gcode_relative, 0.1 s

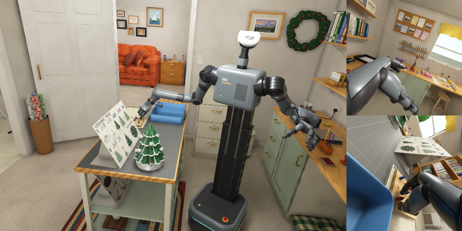R 209 -721 49, 23 -42 -88, 96 24 13, 10, tips 17 27 124, 25 64 125, 6 44 75, -13 40 66. L 369 419 339, 83 -33 -46, -47 -86 -22, 96, tips 17 13 122, 29 -106 123, 6 -107 125, -18 -107 121. Base. Camera 1453 450 836, -75 -51 -41, -58 81 5

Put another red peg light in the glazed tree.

T1 G91 G1 X0.0 Y0.0 Z-1.8 A0.0 B0.0 C0.0 S3.4
T1 M100 (thumb) 0.0 1.1 0.0
T1 M100 (index) -0.2 -1.8 0.1
